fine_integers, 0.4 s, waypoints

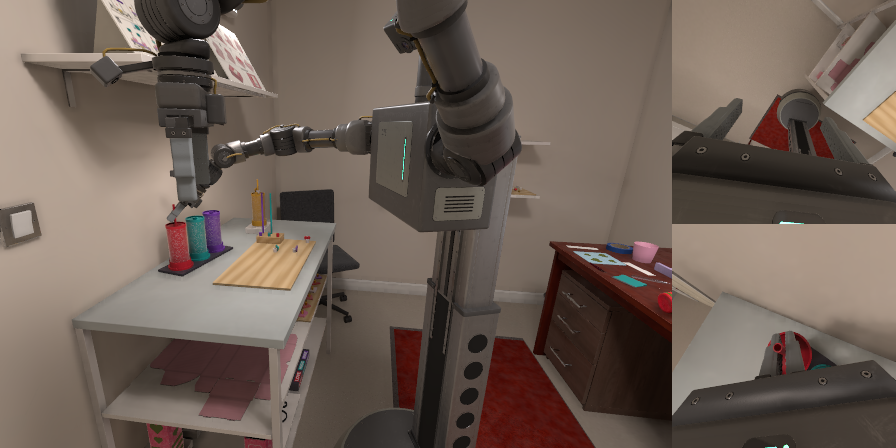R 774 -441 1050, 64 19 -74, 29 -96 0, 7. L 547 320 1300, 0 0 -100, 0 -100 0, 110. Base. Camera 461 806 1380, -21 -93 -28, -98 22 2
77401,-44121,105050,-28095,-4069,-10742,659,54674,32039,130007,31409,-1,-28,11000,0,0,0

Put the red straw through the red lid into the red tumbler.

77489,-44132,104291,-28163,-4044,-10694,2359,54788,32030,130045,31412,-7,-30,11000,-6,0,3
